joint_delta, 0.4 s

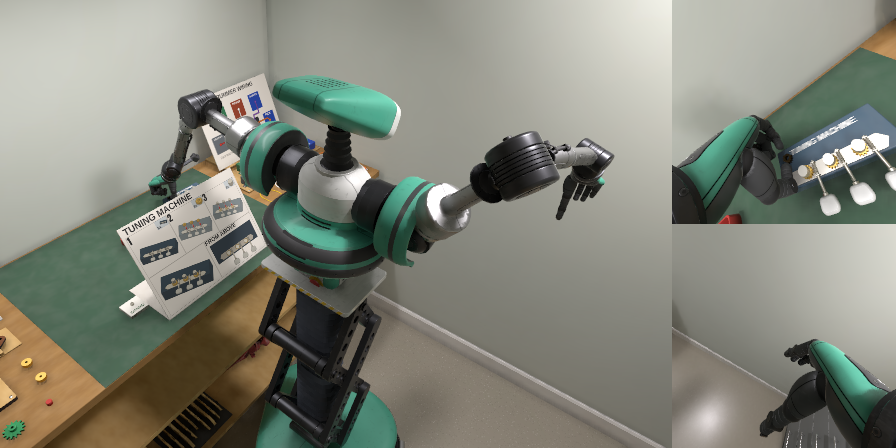R joints 15 147 -28 112 -28 35 163, 391 -450 419, 0 0 -100, 100 0 0, 96, tips 15 -12 123, 21 106 124, 4 106 125, -13 107 122, -28 104 102. L joints -16 103 -73 72 40 -7 145, 53 808 36, -1 -1 -100, 6 -100 1, 13, tips 17 -27 106, 17 -66 107, 6 -44 74, -10 -40 65, -21 -39 59. Torso joints 401. Base. Camera -746 -526 1092, 64 44 -62, 60 -80 5

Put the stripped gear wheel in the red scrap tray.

L496484509486503496492500t500500500i500500500m500500499r500500499l500500500 B500500500
